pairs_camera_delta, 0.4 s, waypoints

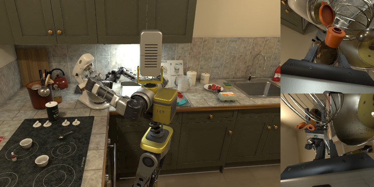R -260 -102 1663, -41 53 -74, -5 80 60, 15. L -400 -96 1593, -79 -16 59, 26 78 56, 59. Base. Camera 842, 1 -91 -42

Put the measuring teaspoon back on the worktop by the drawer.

R: position x=+2 y=-2 z=-4 rotation rx=+16.6 ry=-2.2 rz=+5.2 grip=-15 | L: position x=+1 y=+1 z=-10 rotation rx=+9.1 ry=+6.0 rz=-12.3 grip=-10 | base forward=+0 left=+0 turn_left=+0.0
